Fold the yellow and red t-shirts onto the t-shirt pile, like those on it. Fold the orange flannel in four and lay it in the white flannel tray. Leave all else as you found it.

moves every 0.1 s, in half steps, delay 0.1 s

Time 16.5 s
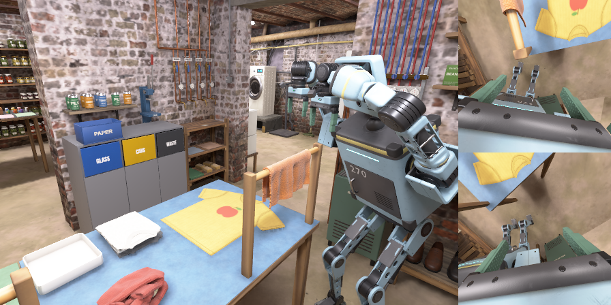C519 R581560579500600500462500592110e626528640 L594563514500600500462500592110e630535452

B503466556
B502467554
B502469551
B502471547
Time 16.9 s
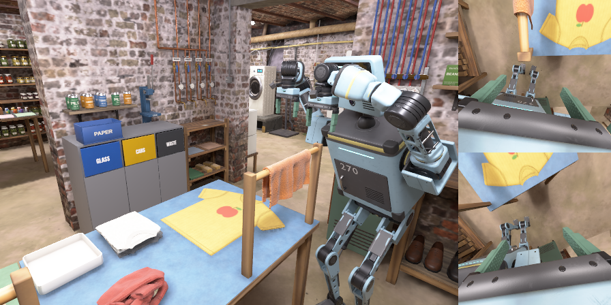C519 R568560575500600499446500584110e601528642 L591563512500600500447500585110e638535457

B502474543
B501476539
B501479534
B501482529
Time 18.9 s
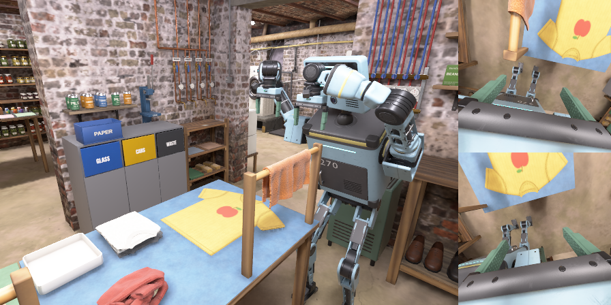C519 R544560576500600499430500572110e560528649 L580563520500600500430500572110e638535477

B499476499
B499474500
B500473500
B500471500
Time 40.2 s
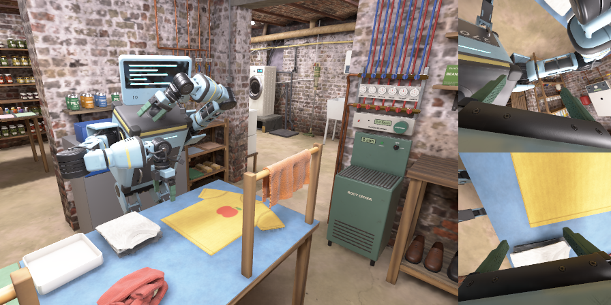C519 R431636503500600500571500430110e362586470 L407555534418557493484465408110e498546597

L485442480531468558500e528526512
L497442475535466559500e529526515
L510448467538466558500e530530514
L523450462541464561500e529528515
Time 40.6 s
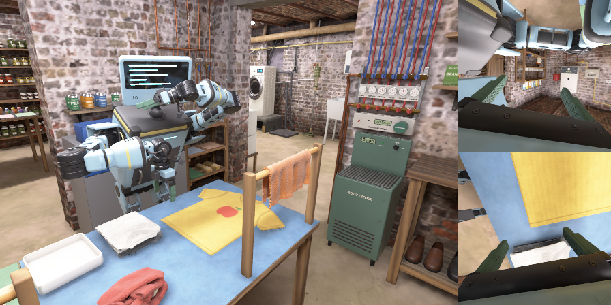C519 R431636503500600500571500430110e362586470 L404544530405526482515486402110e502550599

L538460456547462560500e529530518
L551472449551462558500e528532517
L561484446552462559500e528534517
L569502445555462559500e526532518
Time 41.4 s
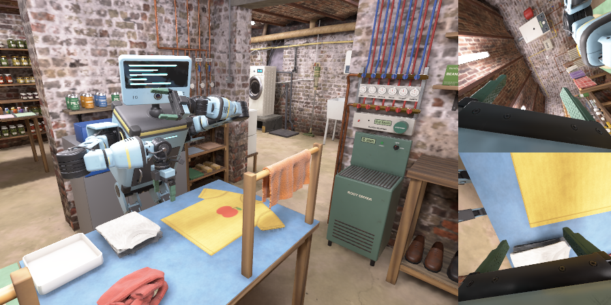C519 R431636503500600500571500430110e362586470 L429539509432485428534581451110e514563607

L583596476562460547500e519534521
L577610490563462542500e518530522
L573618504565462541500e515526522
L565626521564462538500e514524524
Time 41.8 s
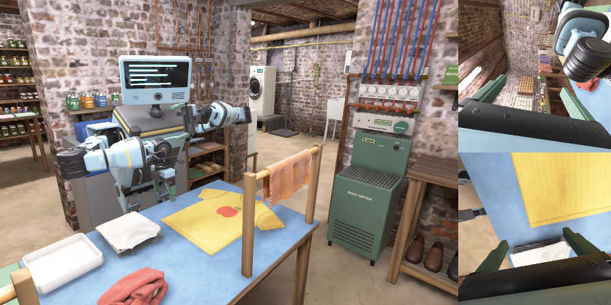C519 R431636503500600500571500430110e362585470 L449563504463510408503600509110e519571613

L557630535564462532500e514524524
L550628550563464527500e511522521
L542622564561466523500e511522521
L536616574558468520500e508522519
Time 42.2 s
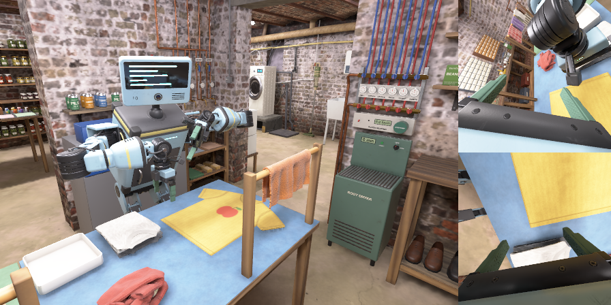C519 R431636503500600500571500430110e362586470 L461592513482547414471581550110e522577619

L529610582558470518500e510518523
L523600587556472513500e508518519
L518588593554474509500e508516519
L515576594551478507500e506516518
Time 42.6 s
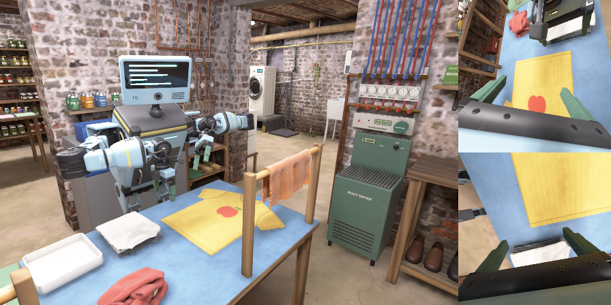C519 R431636503500600500571500430110e362586470 L467613529491575434451554568110e523581622

L512566594547480504500e506516518
L510552590542482502500e503512515
L510544584540484501500e504516514
L508534577536488500500e501514508
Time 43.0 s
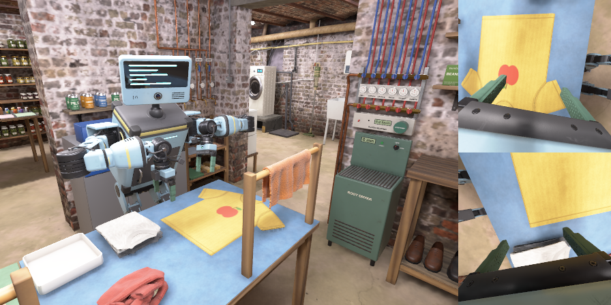C519 R431636503500600500571500430110e362586470 L470628553496594467436523573110e525585628

L505528571531490499500e503508512
L506522563527490498500e499508507
L505516552522492497500e501508506
L504512544520496498500
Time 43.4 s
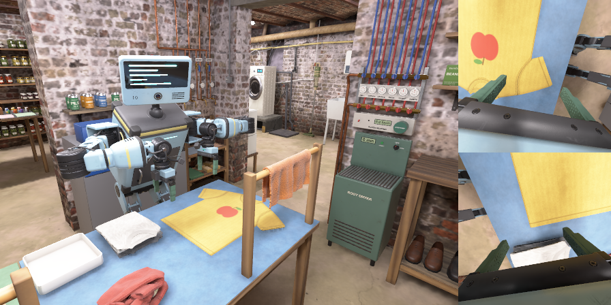C519 R431636503500600500571500430110e362586470 L471634566498599486431508572110e525587630

L503508535517496498500
L503506525511498499500
L502502514506498499500
L501500506
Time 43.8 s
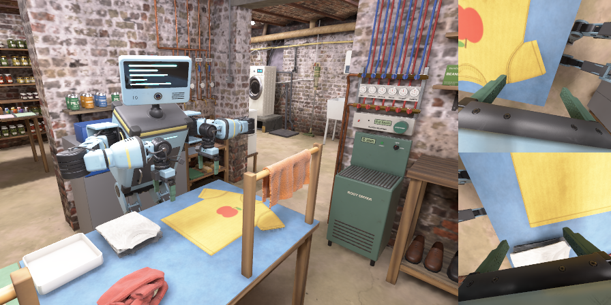C519 R431636503500600500571500430110e362586470 L472636574500600499429501570110e525587631

hold
hold
R500510500500500500493 L498512499500500500494
R501524498500500500480 L497524500500500500480
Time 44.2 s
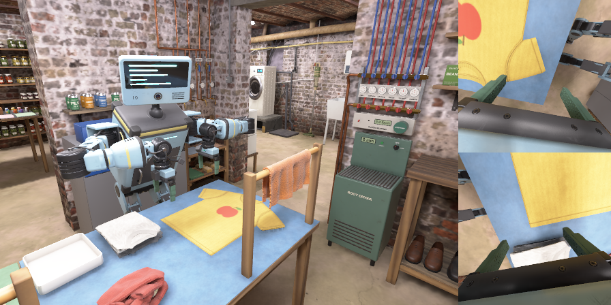C519 R431636503500600500571500430109e362586470 L472636575500600499428500570110e525587631

R500538497 L497538500
R500548497500500500484 L496548499503502500483
R501550498 L496552499
R502550497500500500478 L497552498500500500479
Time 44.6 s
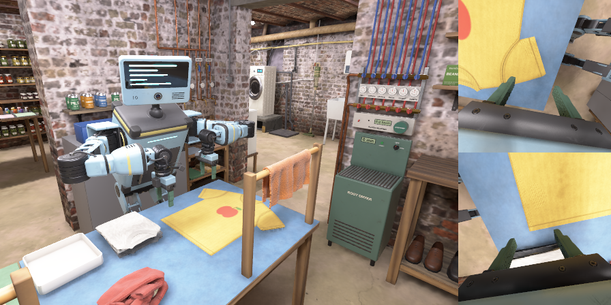C519 R431646502500600500572500430074e362591469 L471647575500600501429499570075e525594630

R502550497 L497550500
R500552497501500498477e499520502 L497552500500500500479
R501552498 L498552499
R500550500 L498550499
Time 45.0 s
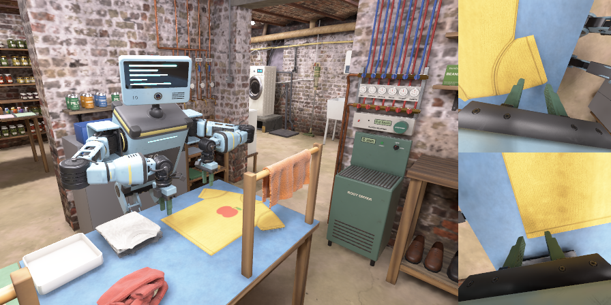C519 R432658502500600500571500430038e361597470 L471658575500600501429499570040e525601630

R500540500 L499540502
R500528500 L500528500
R500514500 L500516500
hold
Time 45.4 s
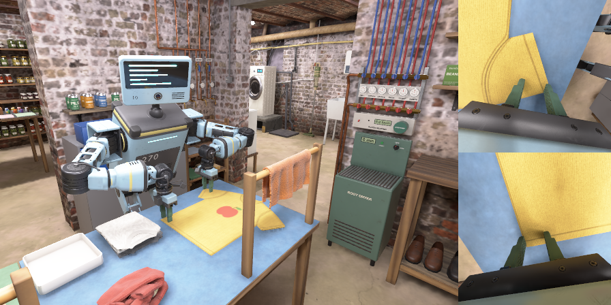C519 R431664502500600500572500430038e362600470 L470664575500600501429499570040e524605630

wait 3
R500502500
R500506500 L500504500
hold
hold
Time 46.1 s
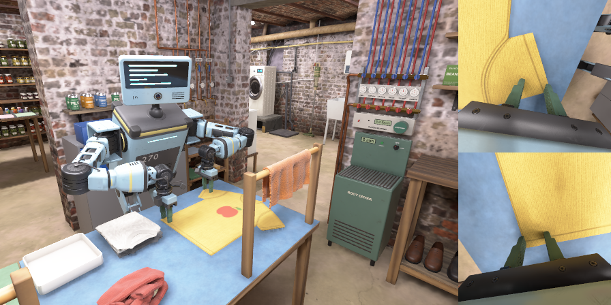C519 R431665502501600500572500430038e362600470 L470664575500600500429500570040e524605630

hold
R500502500502498501494 L500504500500500500493
hold
hold
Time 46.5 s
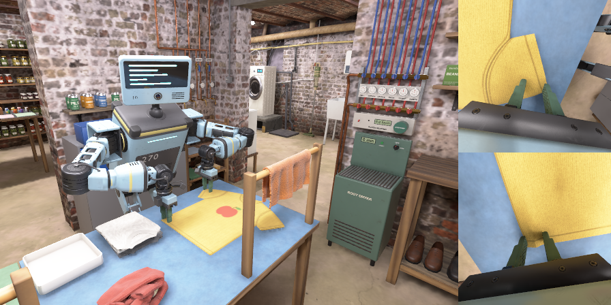C519 R432665502500600500572500431032e362600470 L470664575500600500429500570034e524605630

hold
R500504500500500500495 L500504500500500500495
hold
hold
R499502502502500501496 L502504501500500500495
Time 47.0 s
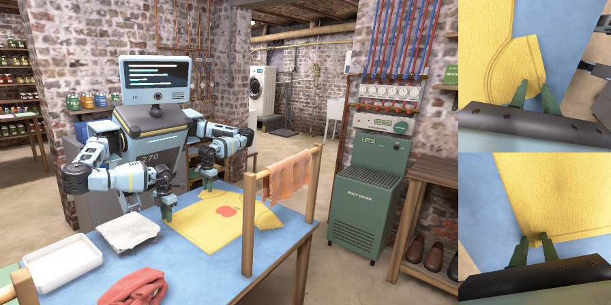C519 R432665502501600500572499431027e362600470 L470664575500600500429500570029e524605630

hold
hold
R500504500499502502494 L500504500503500500494
hold
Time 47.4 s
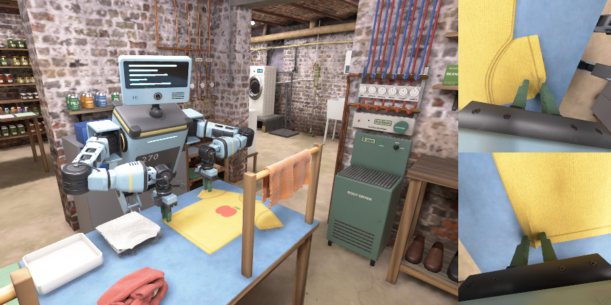C519 R431665502501600500572500431023e362600470 L470664575500600500429500570024e524605630

L502504501500500500500
hold
hold
R500502500502498501496 L500504500500500500495
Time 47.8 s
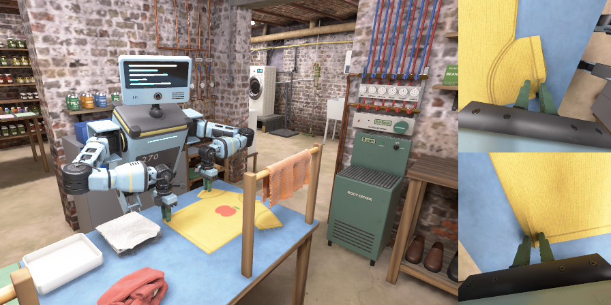C519 R432665502500600500572500430018e362600470 L470664575500600500429500570019e524605630

hold
R500504500500500500500
hold
R499502502500500500495 L502504501501498498495
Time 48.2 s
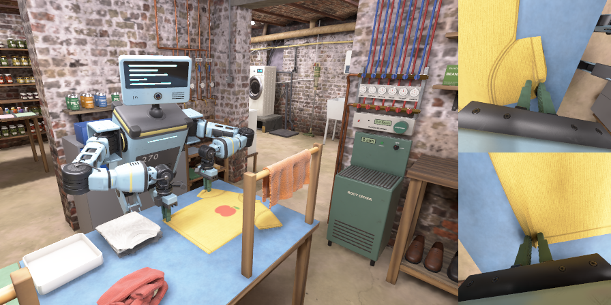C519 R432665502500600500572500431014e362600470 L470664575500600500429500570014e524605630

hold
L500504500502500501500
hold
R500504500502500501497 L502504501500500500497
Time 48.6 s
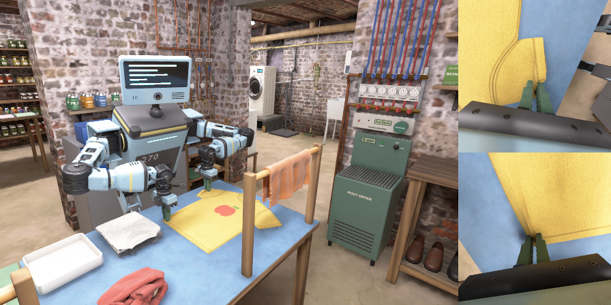C519 R432665502500600500572500431008e362600470 L470664575500600500429500570009e524605630

hold
L500504500500500500503
hold
L500504500500500500495
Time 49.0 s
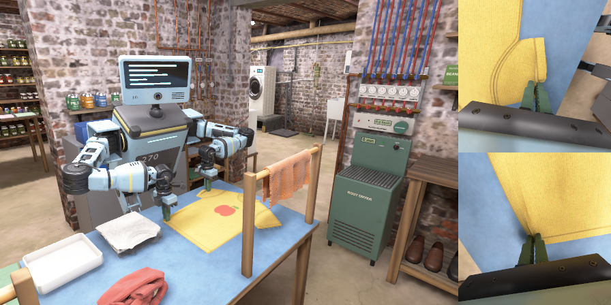C519 R432665502500600500572500431005e362600470 L470664575500600500429500570006e524605630

R500502500500500500490
hold
hold
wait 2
R497492500 L500488503
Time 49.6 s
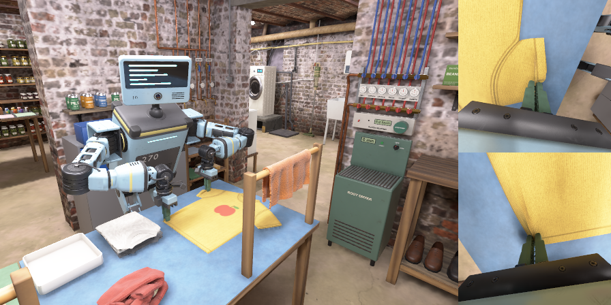C519 R432665502500600500572500431004e362600470 L470664575500600500429500570003e524605630

R497476500 L499472502
R498460503 L499452502
R496450505 L499440502
R493444505501500498500e492468497 L499434502499500502500e505458504
